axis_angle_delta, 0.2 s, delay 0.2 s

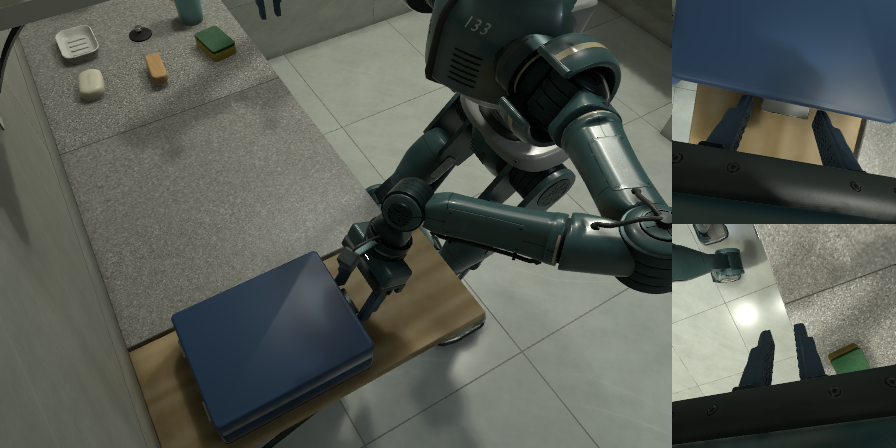R 370 -329 167, 1 18 -98, 100 0 1, 22. L 454 325 60, 41 5 -91, 11 -99 -1, 64. Base. Camera 632 701 837, -22 -54 -81, -93 38 0

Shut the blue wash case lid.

right position: 0.0 0.0 -0.1
left position: -2.4 0.8 4.4; rotation: -0.09 -0.95 -0.31 0.1
base: 0.0 0.0 0.0
